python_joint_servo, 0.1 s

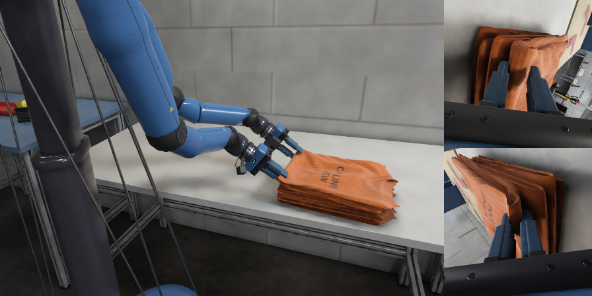R joints -51 15 59 -59 -67 11, 517 48 90, 76 -31 -57, -48 32 -82, 13. L joints 11 10 67 52 -42 -162, 630 208 91, 72 -39 -57, 48 -32 82, 28. Torso joints 816. Base. Camera 184 -840 599, 14 91 -40, 99 -16 -3
right.servo_j([-0.895, 0.263, 1.032, -1.021, -1.176, 0.195])
right.gripper.move(0.013)
left.servo_j([0.200, 0.166, 1.172, 0.902, -0.730, -2.830])
left.gripper.move(0.028)
torso.move(0.816)
base.move(0.000, 0.000, 0.000)

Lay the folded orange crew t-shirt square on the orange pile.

right.servo_j([-0.892, 0.260, 1.044, -1.026, -1.181, 0.183])
right.gripper.move(0.032)
left.servo_j([0.196, 0.170, 1.178, 0.891, -0.733, -2.814])
left.gripper.move(0.034)
